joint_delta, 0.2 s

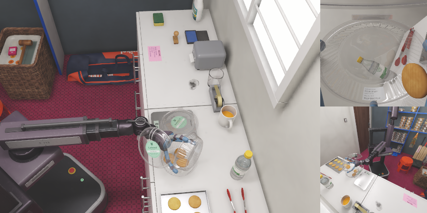R joints 45 33 62 -101 -42 -82, 449 -619 169, 7 -99 12, 1 -12 -99, 142, tips 0 -91 139, 81 46 139, -80 46 139. Torso joints 509. Camera -102 -875 1337, 46 34 -82, 63 -77 3

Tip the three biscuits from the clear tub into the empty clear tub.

R495498498469492523500t499510504i485493507m518489508
